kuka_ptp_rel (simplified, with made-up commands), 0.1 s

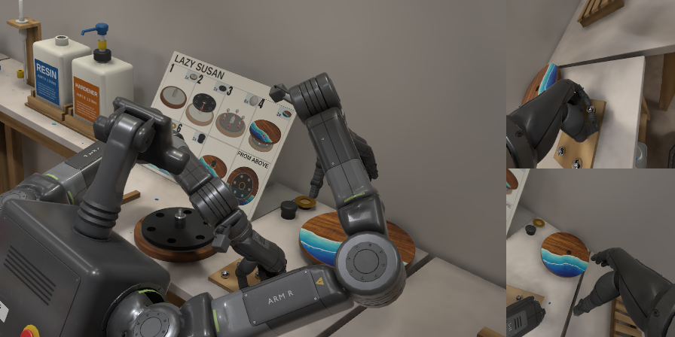R joints 147 39 -74 95 -93 104 -125, 561 -171 244, 0 0 -100, 100 0 0, 96, tips 15 -12 123, 21 106 124, 4 106 125, -13 107 122, -28 104 102. L joints 129 10 -88 115 71 -72 68, 447 -120 9, 0 1 -100, -72 69 0, 5, tips 18 -32 106, 18 -60 108, 7 -44 72, -10 -40 64, -21 -39 58. Torso joints 48. Camera -443 -940 890, 64 63 -45, 72 -69 7

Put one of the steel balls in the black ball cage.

L: PTP_REL {A1 0.73, A2 1.39, A3 1.06, A4 1.09, A5 1.40, A6 -0.61, A7 -0.46}
L: GRIP(0.0)
L: SET_middle({middle_x 0.0, middle_y -0.1, middle_z -1.7})
L: SET_ring({ring_x 0.1, ring_y 0.1, ring_z -1.6})
